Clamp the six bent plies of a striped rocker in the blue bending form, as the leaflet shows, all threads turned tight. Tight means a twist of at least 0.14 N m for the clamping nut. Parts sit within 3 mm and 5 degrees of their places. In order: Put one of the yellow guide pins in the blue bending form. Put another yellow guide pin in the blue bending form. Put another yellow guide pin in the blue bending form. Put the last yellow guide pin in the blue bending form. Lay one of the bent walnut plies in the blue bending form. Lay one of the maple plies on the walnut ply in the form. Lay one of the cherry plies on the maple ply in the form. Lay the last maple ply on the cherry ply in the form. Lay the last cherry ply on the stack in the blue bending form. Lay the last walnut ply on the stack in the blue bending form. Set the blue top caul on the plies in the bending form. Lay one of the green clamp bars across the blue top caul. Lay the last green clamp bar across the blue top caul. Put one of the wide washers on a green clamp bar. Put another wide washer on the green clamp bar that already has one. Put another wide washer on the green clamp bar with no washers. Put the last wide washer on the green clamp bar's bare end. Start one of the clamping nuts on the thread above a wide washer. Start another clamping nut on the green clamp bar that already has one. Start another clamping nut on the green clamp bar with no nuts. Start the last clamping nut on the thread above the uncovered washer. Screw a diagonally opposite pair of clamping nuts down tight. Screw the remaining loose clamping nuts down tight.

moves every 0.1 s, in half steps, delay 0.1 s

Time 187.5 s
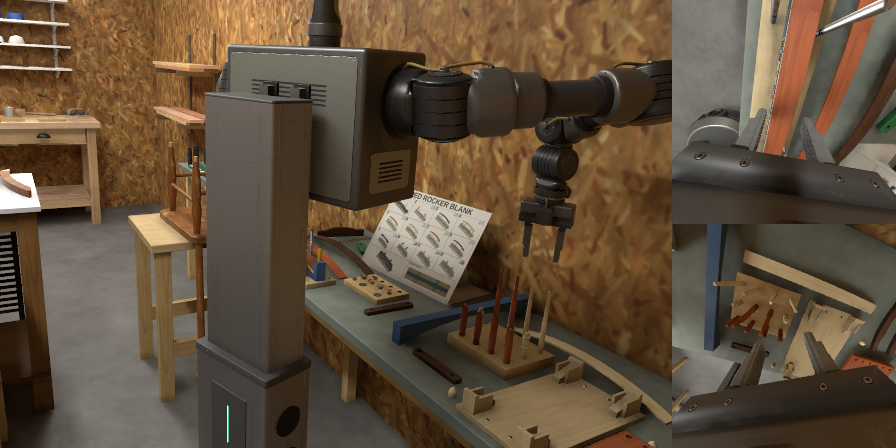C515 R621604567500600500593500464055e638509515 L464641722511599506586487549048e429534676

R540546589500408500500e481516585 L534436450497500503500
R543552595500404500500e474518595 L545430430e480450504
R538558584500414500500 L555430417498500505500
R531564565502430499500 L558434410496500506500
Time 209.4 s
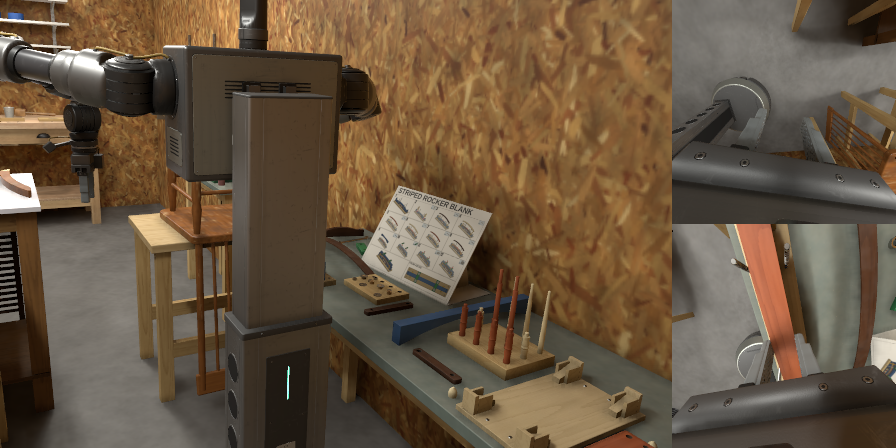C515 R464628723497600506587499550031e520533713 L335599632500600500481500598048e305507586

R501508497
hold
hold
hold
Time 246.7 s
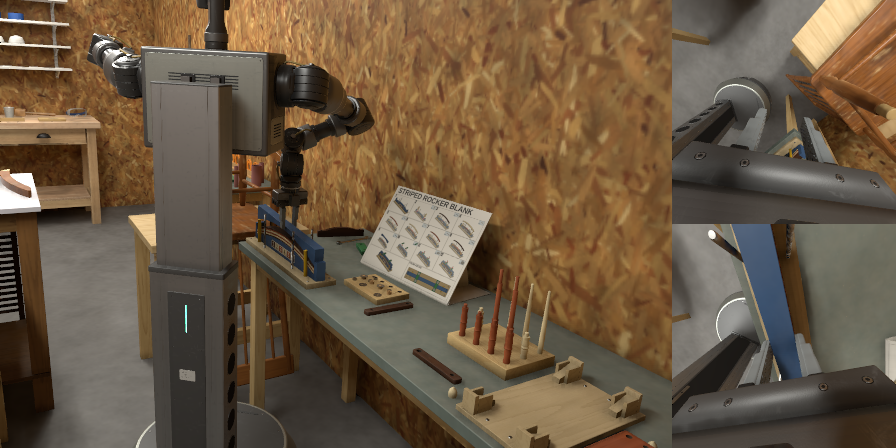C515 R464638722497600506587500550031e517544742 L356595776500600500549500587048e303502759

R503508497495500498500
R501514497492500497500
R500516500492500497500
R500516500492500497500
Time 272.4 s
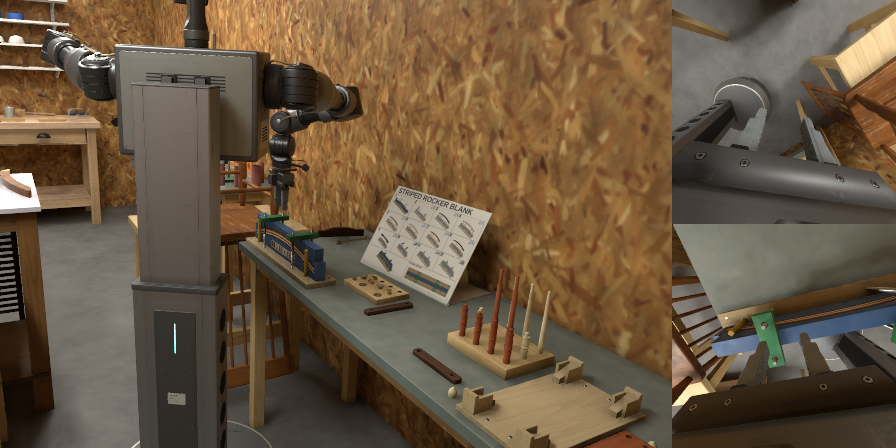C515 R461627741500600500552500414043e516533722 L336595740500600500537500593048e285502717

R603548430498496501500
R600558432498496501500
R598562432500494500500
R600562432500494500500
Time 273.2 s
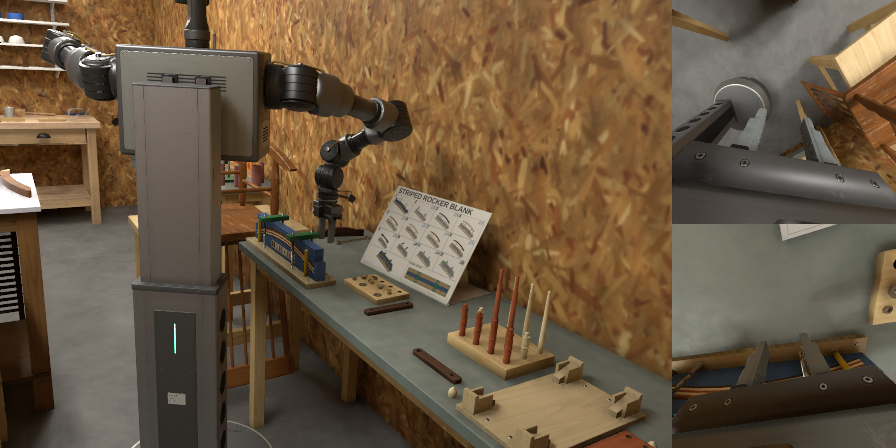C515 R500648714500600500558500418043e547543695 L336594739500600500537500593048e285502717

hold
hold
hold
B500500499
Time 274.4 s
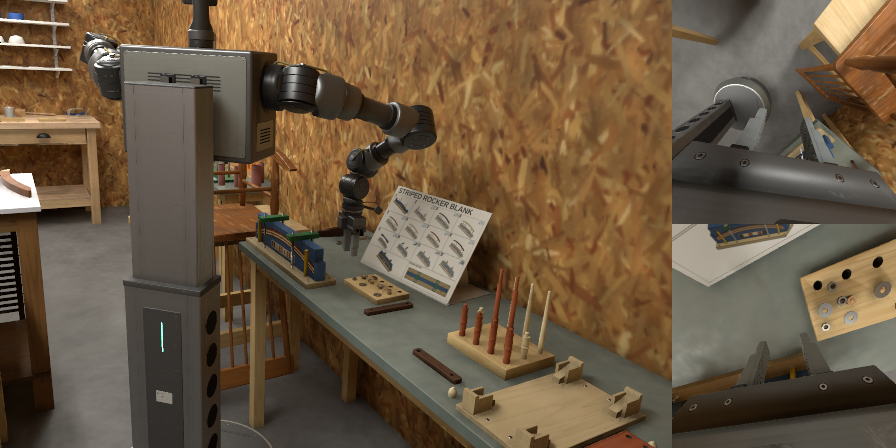C515 R520649689500600500537500407043e561543656 L366594754500600500558500581048e314502746

B500500460
L496500500 B500500477
R499500503
R497500503 L496500500
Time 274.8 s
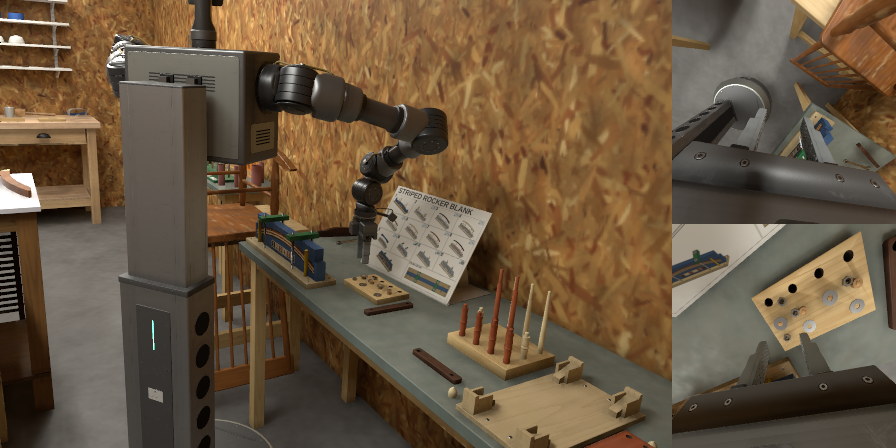C515 R526649677500600500527500404043e563543643 L380594757500600500566500575048e324502753

hold
R498498501
L500500500
hold
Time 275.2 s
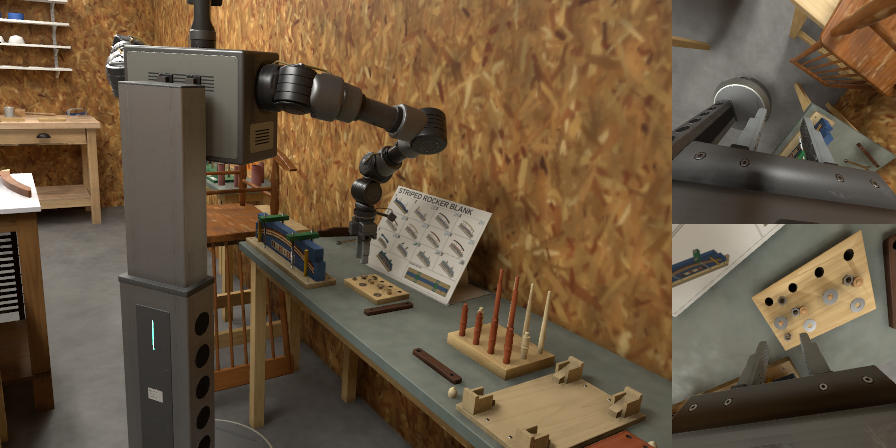C515 R525648678500600500527500404043e563543644 L379595757500600500566500575048e323502753

hold
hold
R500500478
R502504456
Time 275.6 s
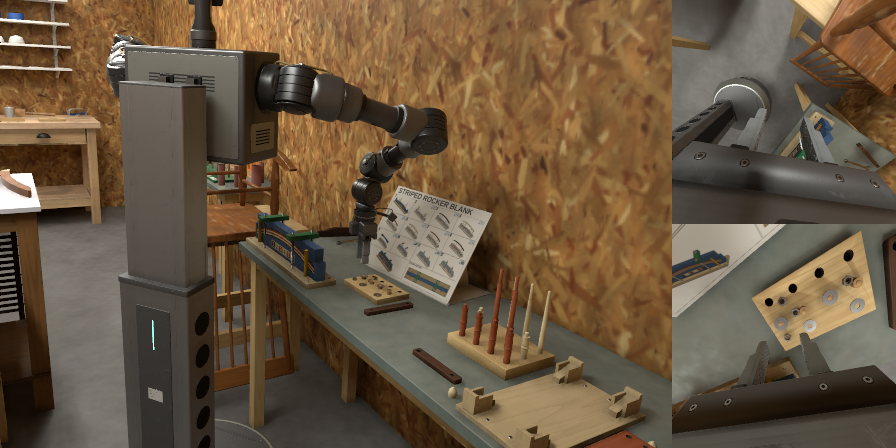C515 R526648677500600500527500404043e563543643 L379595757500600500566500575048e323502753

R503514443500498500500
R504524445
R503534464
R500536485
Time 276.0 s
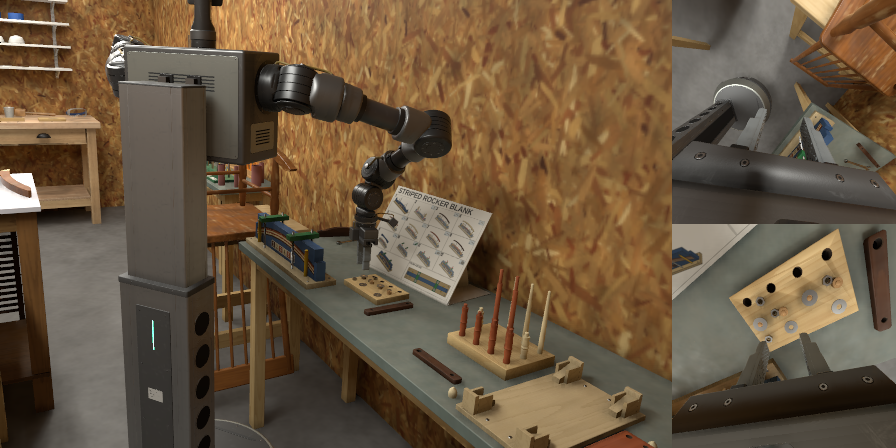C515 R526652666500600500528500404043e565545635 L379594757500600500566500575048e323502753

R499524498
hold
hold
hold
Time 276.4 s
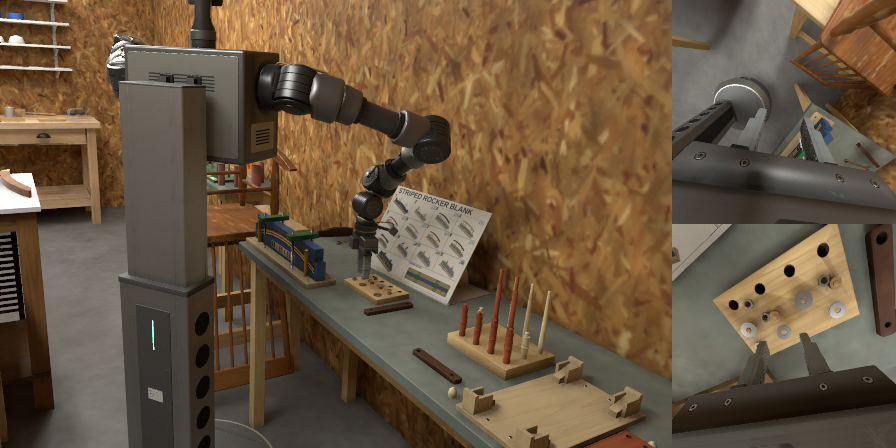C515 R526656666500600500528500404043e564547635 L379595758500600500566500575048e323502753

hold
hold
R502520499502500499487
R504538500
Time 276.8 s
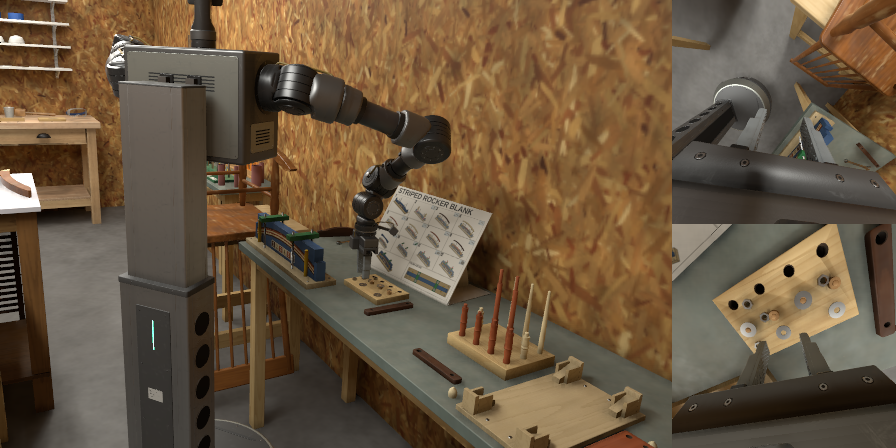C515 R526656666500600500528500404043e564548635 L379595757500600500566500575048e323502753

R504540499
R502530499
R500516500
hold
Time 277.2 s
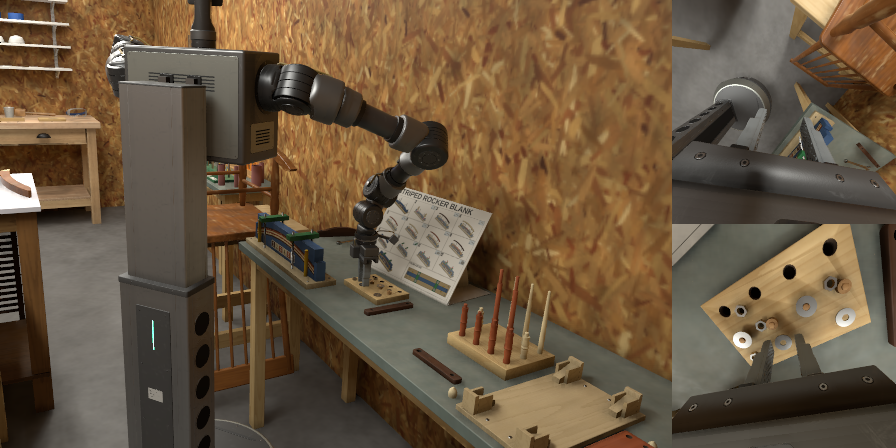C515 R527664665500600500528500404030e562552635 L379595757500600500566500575048e323502753

hold
R500500500500500500469
hold
hold
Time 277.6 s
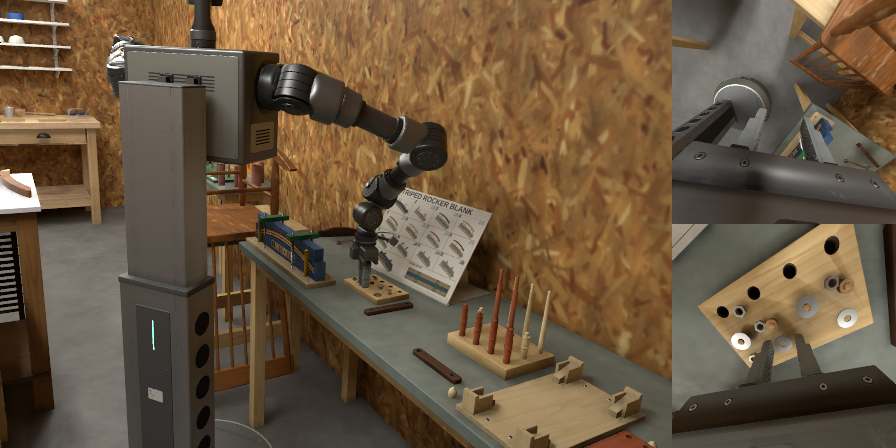C515 R527664665500600500528500404023e562552636 L379595757500600500566500575048e323502753

hold
hold
hold
R500484500
R500454500e511468500
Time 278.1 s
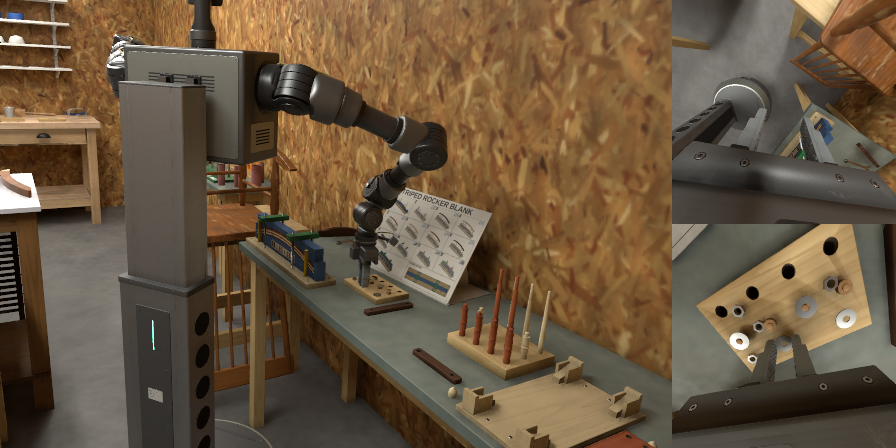C515 R527663665500600500528500404022e563551635 L379595757500600500566500575048e323502753

R490430508
R478420520
R457422539
R437428558
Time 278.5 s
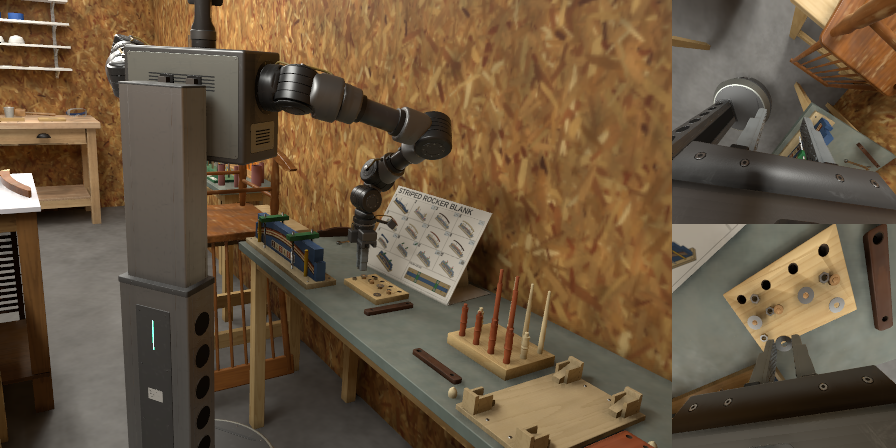C515 R522647670500600501528501404022e564543639 L379595757500600500566500575048e323502753

R423432570
R417432577e454472622
R415436578
R415440578
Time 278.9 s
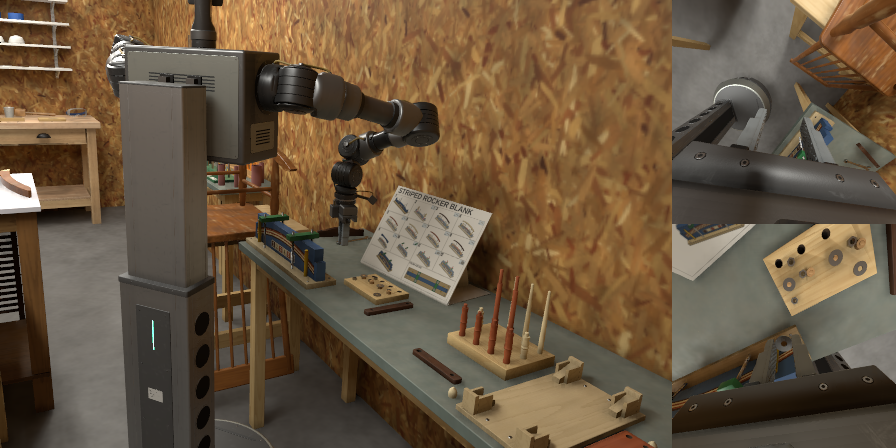C515 R506633685500600500528500404022e556538662 L379595758500600500566500575048e323502753

R412452581e426456616
R411466584500502500500e418454611
R407480585
R405492586
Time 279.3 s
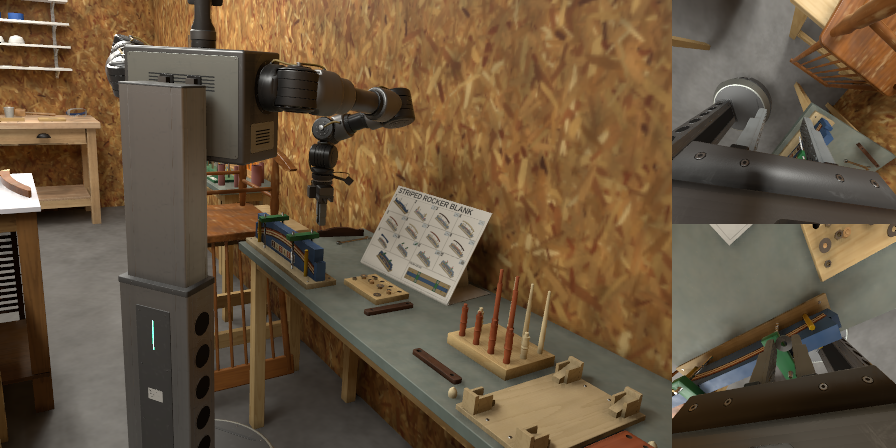C515 R487626702501600500527500404022e538530685 L379595757500600500566500575048e323502753

R405498586
R405500586
R405500586500502500500
R404500588e388498554
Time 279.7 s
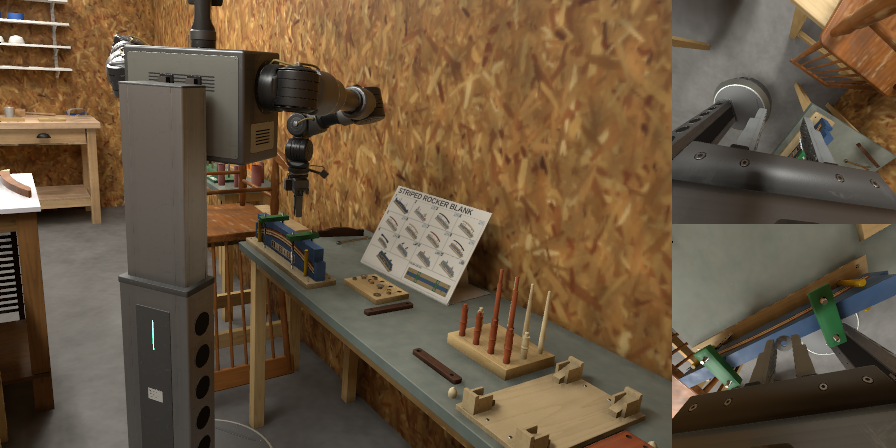C515 R467625721501600499527499404022e517532700 L379595757500600500566500575048e323502753

R406502588e390496542
R404502588503500501500e383500536
R415504578
R434504561
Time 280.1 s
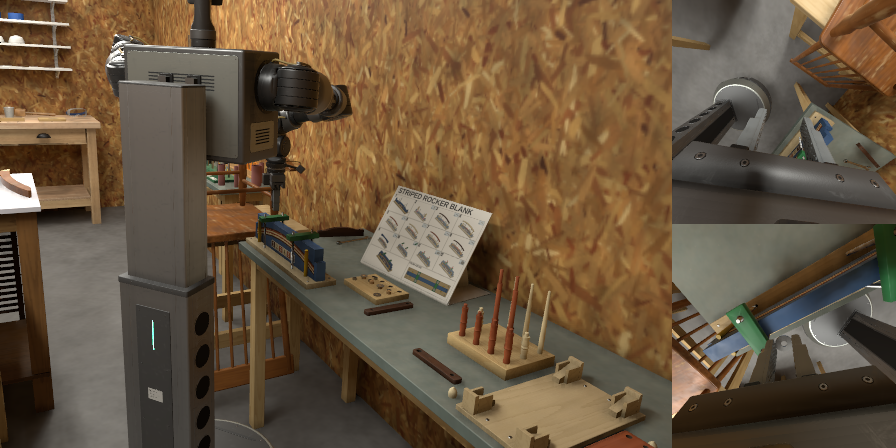C515 R447626739500600499526499403022e492532708 L379595757500600500566500575048e323502753

R459502538
R484502515
R499502503
hold
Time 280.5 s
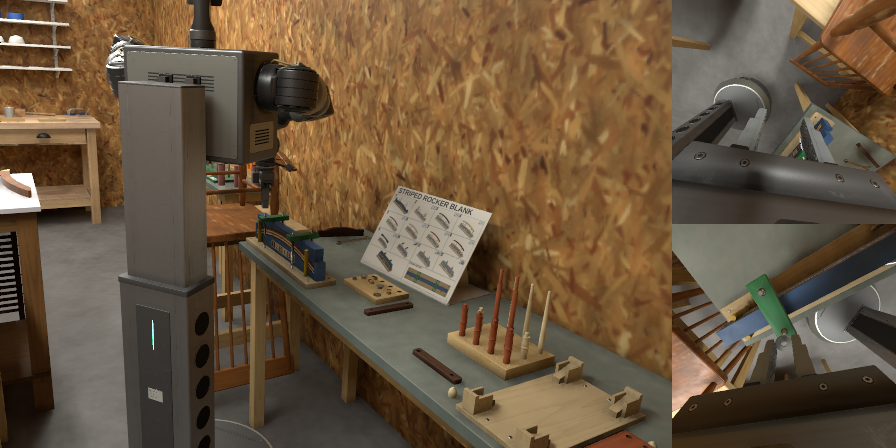C515 R441626744500600500526500403022e484532709 L379595757500600500566500575048e323502753

R502500499
R500502500
R500516500
R502530499
